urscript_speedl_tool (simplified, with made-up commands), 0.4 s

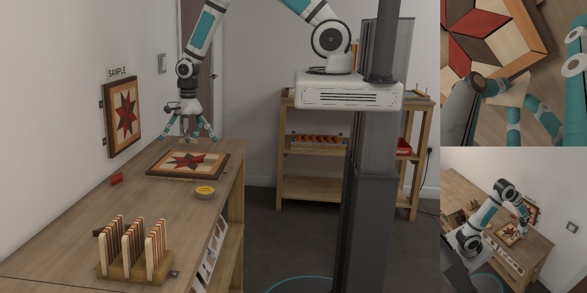R -116 391 1363, -1 100 -2, 13 2 99, 25, tips 0 -21 147, 98 -32 141, 12 17 147, -12 17 146, -102 -33 138. Base. Camera 465, 0 30 95, 100 0 0

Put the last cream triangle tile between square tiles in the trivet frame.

speedl(in_tool([-0.099, -0.142, 0.015, 0.04, -0.09, -1.88]), a=5)
rq_move(238)
set_thumb([0.000, 0.000, 0.000])
set_index([0.000, 0.000, 0.000])
set_middle([0.000, 0.000, 0.000])
set_ring([0.000, 0.000, 0.000])
set_little([0.009, 0.002, 0.006])
set_base([0.000, 0.000, 0.000])
